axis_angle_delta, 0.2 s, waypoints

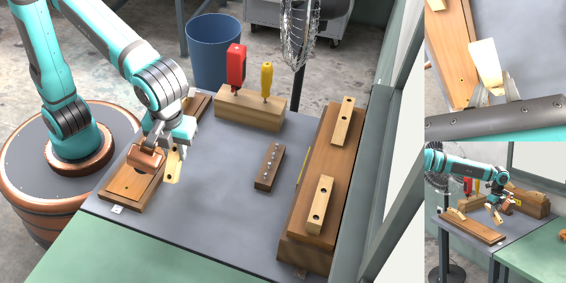R 660 -115 97, -3 9 -100, 96 26 0, 27. Camera 1087 -575 800, -39 56 -73, 84 54 -3

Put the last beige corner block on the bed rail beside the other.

position: -0.7 -0.2 -0.3; rotation: -0.96 -0.26 -0.12 12.6; gripper: 0.0
